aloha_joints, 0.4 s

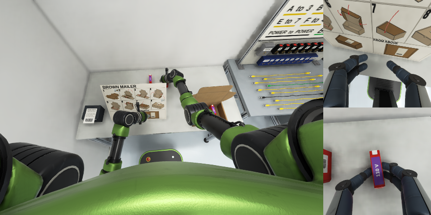R joints -7 30 48 40 -52 70, 739 -103 824, 50 -10 -86, -5 -100 8, 17, tips 0 -17 145, 12 16 147, -12 17 146. L joints -16 -22 129 27 -77 101, 390 111 923, 37 11 -92, 4 -99 -10, 42, tips 0 30 145, 12 -29 146, -12 -29 147. Torso joints 695. Base. Camera 94 -5 1678, 42 -4 -91, -8 -100 0
[-0.285, -0.392, 2.250, 0.468, -1.350, 1.758, 0.34, 0.000, 0.030, 0.145, 0.012, -0.029, 0.146, -0.012, -0.029, 0.147, -0.128, 0.522, 0.842, 0.702, -0.902, 1.219, 0.13, 0.000, -0.017, 0.145, 0.012, 0.016, 0.147, -0.012, 0.017, 0.146, 0.695, 0.000, 0.000, 0.000]

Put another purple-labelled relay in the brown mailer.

[-0.151, -0.293, 2.287, 0.321, -1.591, 1.756, 0.49, 0.000, 0.040, 0.145, 0.012, -0.039, 0.146, -0.012, -0.039, 0.147, -0.115, 0.398, 1.289, 0.596, -1.171, 1.471, 0.02, 0.000, -0.002, 0.139, 0.012, 0.003, 0.142, -0.012, 0.006, 0.143, 0.695, 0.000, 0.000, 0.000]
